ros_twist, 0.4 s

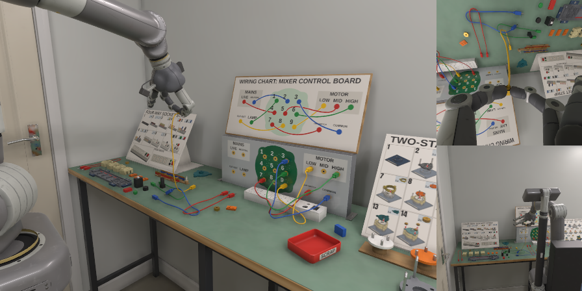R 587 149 318, 49 23 -84, -10 97 21, 4, tips 0 -16 158, 30 126 156, 0 11 160, -30 126 155. Base. Camera 47 -651 416, 65 73 -22, 75 -66 -1

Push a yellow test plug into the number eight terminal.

twist: {linear: {x: -0.013, y: -0.006, z: 0.118}, angular: {x: -0.01, y: 0.08, z: 0.04}}
gripper: {position: 0.000}
thumb: {thumb_x: 0.000, thumb_y: 0.000, thumb_z: 0.000}
index: {index_x: 0.000, index_y: 0.000, index_z: 0.000}
middle: {middle_x: 0.000, middle_y: 0.000, middle_z: 0.000}
ring: {ring_x: 0.000, ring_y: 0.000, ring_z: 0.000}
cmd_vel: {linear: {x: 0.000, y: 0.000}, angular: {z: 0.000}}
